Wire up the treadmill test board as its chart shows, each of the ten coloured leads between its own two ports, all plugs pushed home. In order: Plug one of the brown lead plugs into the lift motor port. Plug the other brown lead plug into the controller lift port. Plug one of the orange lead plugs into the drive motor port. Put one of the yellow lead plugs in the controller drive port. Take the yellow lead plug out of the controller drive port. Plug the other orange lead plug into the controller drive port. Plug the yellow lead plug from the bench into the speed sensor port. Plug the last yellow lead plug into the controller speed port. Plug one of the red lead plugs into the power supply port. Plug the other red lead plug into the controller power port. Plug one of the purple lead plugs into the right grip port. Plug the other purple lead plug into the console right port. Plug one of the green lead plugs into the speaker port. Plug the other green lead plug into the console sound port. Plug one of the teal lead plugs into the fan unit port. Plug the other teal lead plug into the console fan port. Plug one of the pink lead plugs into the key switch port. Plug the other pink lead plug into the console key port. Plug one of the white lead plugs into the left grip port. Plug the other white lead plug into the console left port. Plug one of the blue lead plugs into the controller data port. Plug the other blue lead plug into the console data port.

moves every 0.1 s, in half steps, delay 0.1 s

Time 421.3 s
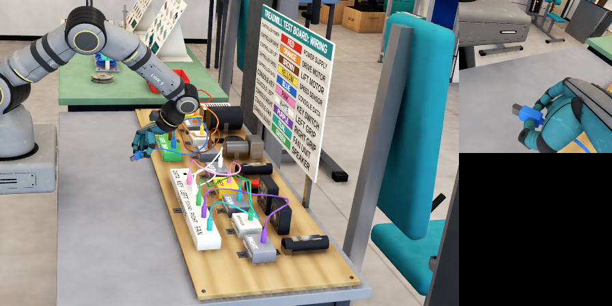C523 R452668626480594471440511579003t516526591i516547592m506538553e422576593

R522454502522562450500
R543458506520562449500
R565462513519562448500t501519489i504483487
R589464520514562447500i504484488
R606466527511562448500t501520488i504482486
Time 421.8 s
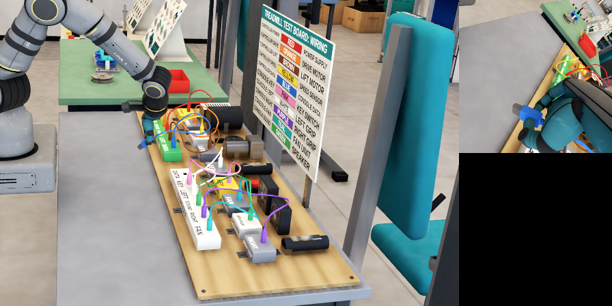C523 R459658628507599491485510598003t517527591i515547592m506538553e404561588

R611470534508564450500t502522486i505480484
R608474539505566451500
R593480544502568452500
R572488547498568454500
R541500544494570456500
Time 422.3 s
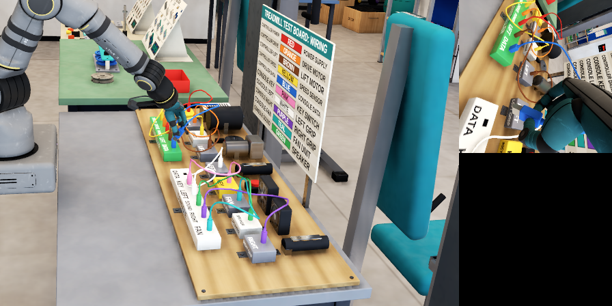C523 R481652635536592485534502594003t517527591i515547592m506538553e402560590

R510512540490572460500
R475524525486572465500
R448532507481574469500
R437538491478574475500
R441542482475574480500
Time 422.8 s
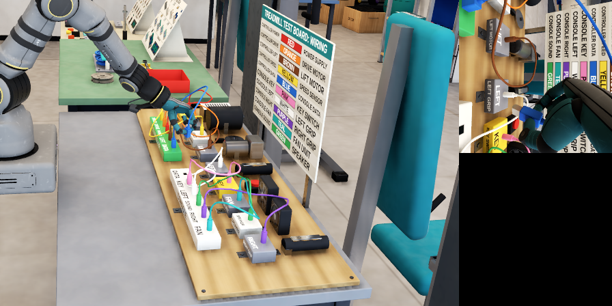C523 R483655640545578457575492566003t516527591i515547592m506538553e407562600

R472544477475570487500
R503548476476562492500
R533552474482546495500
R547554470487530499500t502521487i505482486
R545552474492516497500i505482485
